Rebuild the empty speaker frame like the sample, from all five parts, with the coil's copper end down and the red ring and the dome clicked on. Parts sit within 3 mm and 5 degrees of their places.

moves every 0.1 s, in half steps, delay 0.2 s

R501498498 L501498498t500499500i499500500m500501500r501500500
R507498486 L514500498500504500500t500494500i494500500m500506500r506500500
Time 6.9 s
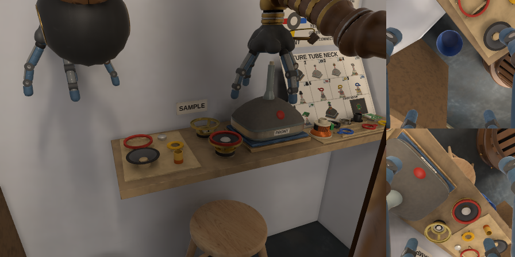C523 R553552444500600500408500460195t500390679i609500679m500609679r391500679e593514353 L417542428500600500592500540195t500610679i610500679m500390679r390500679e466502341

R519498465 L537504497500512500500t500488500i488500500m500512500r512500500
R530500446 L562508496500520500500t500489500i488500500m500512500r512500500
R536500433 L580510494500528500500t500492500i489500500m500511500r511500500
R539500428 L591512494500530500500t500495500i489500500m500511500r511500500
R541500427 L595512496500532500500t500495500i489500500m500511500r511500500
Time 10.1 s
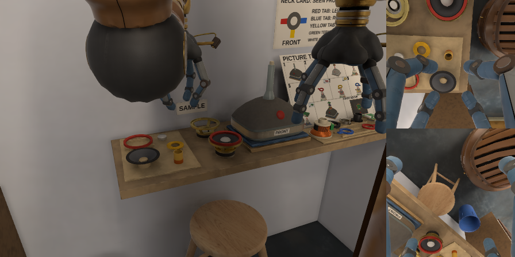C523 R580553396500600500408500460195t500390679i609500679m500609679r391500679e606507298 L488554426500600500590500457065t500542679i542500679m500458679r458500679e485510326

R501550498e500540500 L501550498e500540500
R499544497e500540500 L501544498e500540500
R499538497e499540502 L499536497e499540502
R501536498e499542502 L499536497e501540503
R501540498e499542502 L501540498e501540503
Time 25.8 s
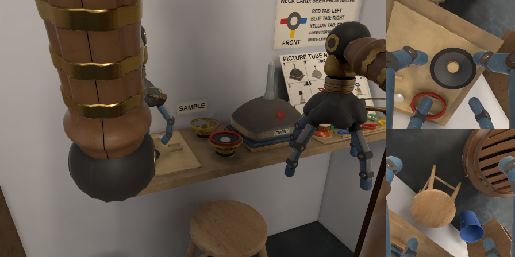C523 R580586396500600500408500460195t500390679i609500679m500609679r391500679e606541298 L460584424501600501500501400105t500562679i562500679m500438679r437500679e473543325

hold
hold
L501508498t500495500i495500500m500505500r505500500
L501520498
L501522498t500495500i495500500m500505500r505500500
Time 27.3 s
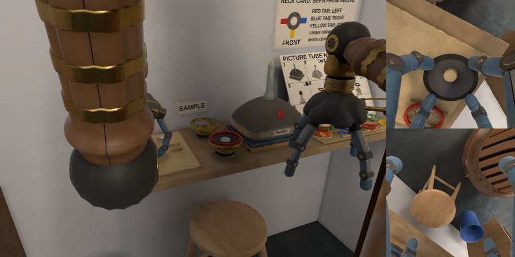C523 R580586396500600500408500460195t500390679i609500679m500609679r391500679e606541298 L459592424500600500500500400083t500552679i550500679m500449679r448500679e474544323

Li488499496m500513496r514500496
Lt500495498
hold
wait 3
L499488497
L501472498
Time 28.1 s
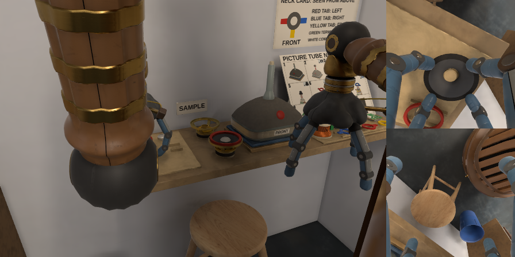C523 R580586396500600500408500460195t500390679i609500679m500609679r391500679e606541298 L459592424500600500500500400078t500548678i550501679m500450679r448500679e474544323

L502450501
L510440507
L530446530
L552460553
L565480568
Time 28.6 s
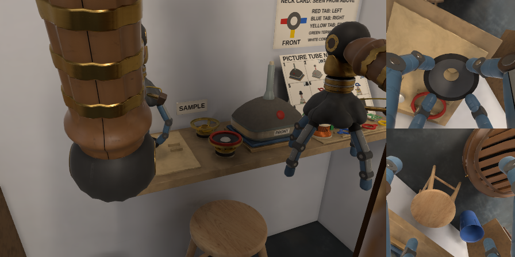C523 R580586396500600500408500460195t500390679i609500679m500609679r391500679e606541298 L461581425500600501500501400078t500548678i550501679m500450679r448500679e473543325

L571494573
L573498574
L571496573
L571496573
L572498576
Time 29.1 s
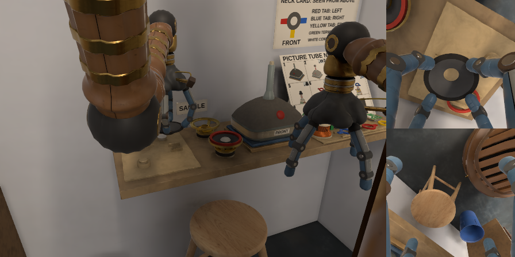C523 R580586396500600500408500460195t500390679i609500679m500609679r391500679e606541298 L480577445500600499500499400078t500548678i550501679m500450679r448500679e474535344

L571498575
L571498574
L569500570
L560502561
L539508543
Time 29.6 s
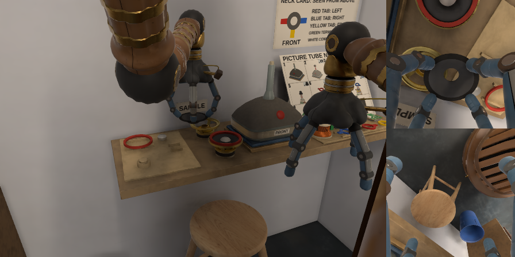C523 R580586396500600500408500460195t500390679i609500679m500609679r391500679e606540298 L500577467499600499500499400078t500548678i550501679m500450679r448500679e480523364

L522516524
L507512508
L501504498
hold
hold
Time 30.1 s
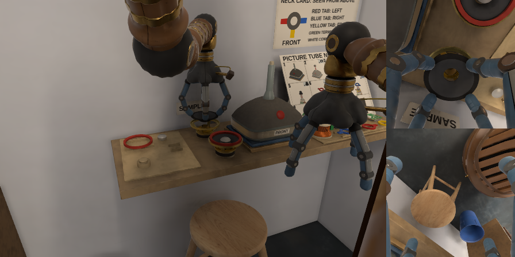C523 R580586396500600500408500460195t500390679i609500679m500609679r391500679e606540298 L508580476500600499500499400078t500548678i550501679m500450679r448500679e486513374

L500516500
L499532502
L500528500
L499516497
L499508497
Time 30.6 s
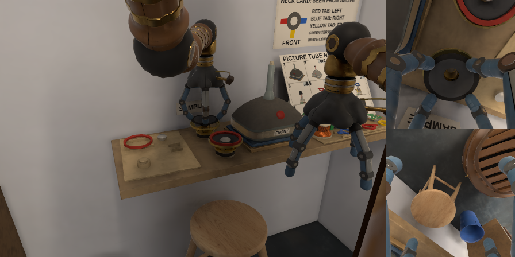C523 R580586396500600500408500460195t500390679i609500679m500609679r391500679e606540298 L508585476500600500500500400078t500548678i550501679m500450679r448500679e486513374

hold
hold
L499498497
L499500497t500497500i492499498m500508498r510500498
Lt500503500i499499499m500501499r502500499
Lt500506501i504499500m500496500r497500500
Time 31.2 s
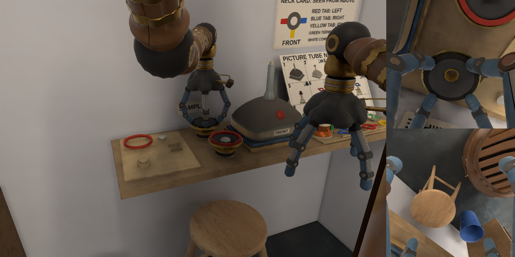C523 R580586396500600500408500460195t500390679i609500679m500609679r391500679e606540298 L508587476500600500500500400078t500548678i550501679m500450679r448500679e487514374

Lt500507501i505498500m499494500
Lt500504501
Lm500498500
Li501500500
L497496496t500497499i498500500m500502500r502500500
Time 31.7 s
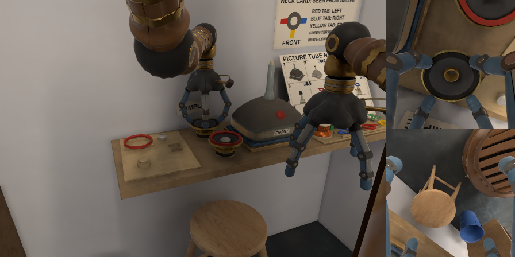C523 R580586396500600500408500460195t500390679i609500679m500609679r391500679e606540298 L508587476500600500500500400090t500555679i554500679m500445678r446500679e487514374

L485478495500504500500t500491499i492500500m500508500r508500500
L467462491500508500500t500488500i489500500m500511500r511500500
L437470484500516500500t500489500i488500500m500511500r511500500e459508489
L411488478500522500500t500494500i493500500r506500500e446514483
L396496477498526499500t500497499i495500499m500505499r505500499
L394500476498526499500t500499500i499500500m500501500r501500500
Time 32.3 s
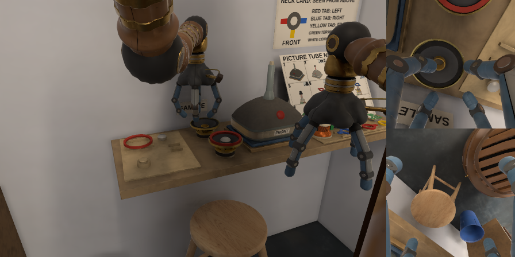C523 R580586396500600500408500460195t500390679i609500679m500609679r391500679e606540298 L498581474500600501490501400065t500542679i543500679m500457679r457500679e481516371

L399504479500526500500t500501500
L409514477499524502500t500498500i496500499m500504499r504500499
L439530484499514502500t500499500i499500500m500501500r501500500
L468544492499506502500t500500501
L488546497t500497499i495500499m500504499r505500499
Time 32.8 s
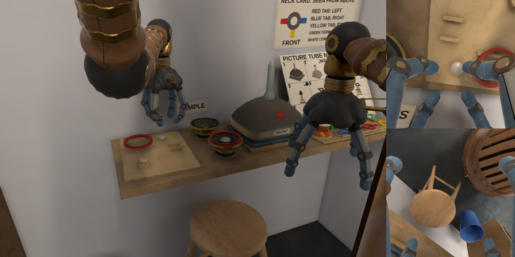C523 R580586396500600500408500460195t500390679i609500679m500609679r391500679e606540298 L473583469500600500468500405061t500540678i540500678m500459678r460500678e467520364

L498538499t500501500i501500500m500499500r499500500
L501520498t500497499i497500499m500503499r503500499
Lt500500501i501500501m500499501r499500501
L500498496t500499500i499500500m500501500r501500500
Lt500497499i494500499m500505499r506500499
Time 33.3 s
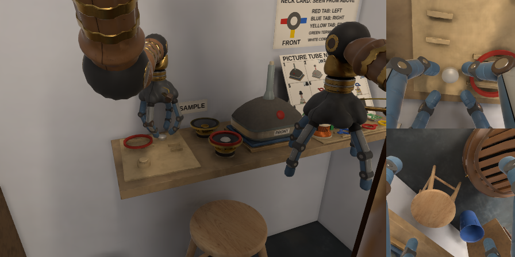C523 R580586396500600500408500460195t500390679i609500679m500609679r391500679e606540298 L468594468500600499466499406056t500538678i537500678m500462678r463500678e467520364

Lt500500501i500501500m500499500r500499500
Lt500498499i497500499m500503499r503500499
L501504498t500498501i498500501m500501501r502500501
L501514498t500496500
L501520498t500497501i498500501m500502501r502500501
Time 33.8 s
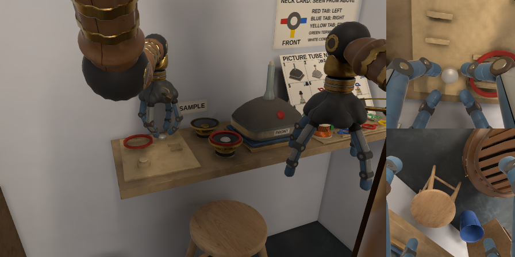C523 R580586396500600500408500460195t500390679i609500679m500609679r391500679e606540298 L468594468500600500466500406052t500536678i535500678m500464677r465500678e467521363

L500520500t500496500i496500500m500503500r504500500
L500514500t500496500i496500500m500504500r504500500
L501508498t500495500i495500500m500504500r504500500
Lt500496500i496500500m500504500r504500500
Lt500495500i495500500m500504500r504500500
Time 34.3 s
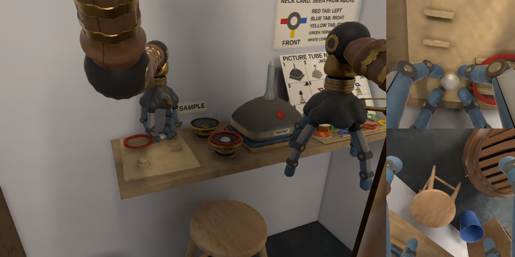C523 R580586396500600500408500460195t500390679i609500679m500609679r391500679e606540298 L468599468500600499466499406044t500530679i530500679m500467678r469500679e467520364

L501498498t500495500i495500500m500504500r505500500
Lt500495500i495500500m500504500r505500500
Lt500495500i495500500m500504500r502500500
Lt500501500i500500499m500504501r499500500
Lt500497499i496500498m500503499r505500498
L499494497t500496497i494500497m500504497r507500497
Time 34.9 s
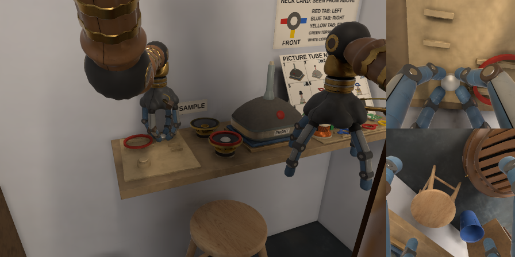C523 R580586396500600500408500460195t500390679i609500679m500609679r391500679e606540298 L468599468500600500466499406030t500523680i524500680m500473679r474500680e468520364

L499480497
L501462498t500496498
L501448498
L511438501t500497499
L531434506
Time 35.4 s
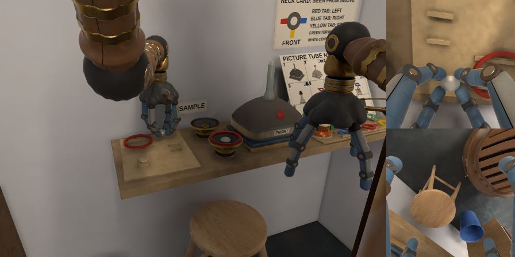C523 R580586396500600500408500460195t500390679i609500679m500609679r391500679e606540298 L469593468500600500466500406029t500523679i524500679m500474678r475500679e467521364

L556448509
L582474514
L596492517
L598498517
L594498516
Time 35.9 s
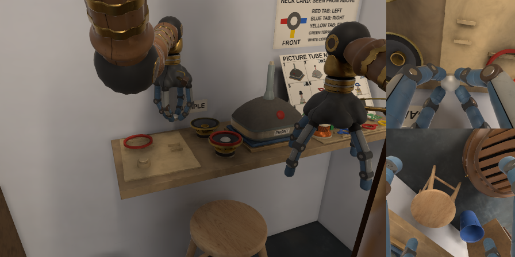C523 R580586396500600500408500460195t500390679i609500679m500609679r391500679e606540298 L483581471499600500466500406029t500523679i524500679m500474678r475500679e471519367

L586498514
L566506509
L539514505
L519514502
hold
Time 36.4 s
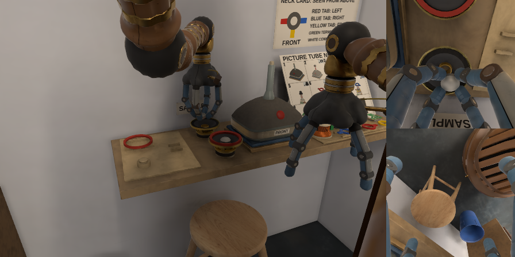C523 R580586396500600500408500460195t500390679i609500679m500609679r391500679e606540298 L506583475499600499466499406029t500523679i524500679m500474678r475500679e483513374

L499498497
hold
hold
L499514497
L499526497
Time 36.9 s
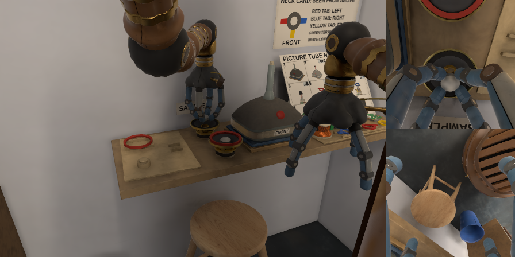C523 R580586396500600500408500460195t500390679i609500679m500609679r391500679e606540298 L507584476499600500466499406029t500523679i524500679m500474678r475500679e484513374

L499524497
L498516499t500496498i495501498r505501498
L499508497
hold
hold
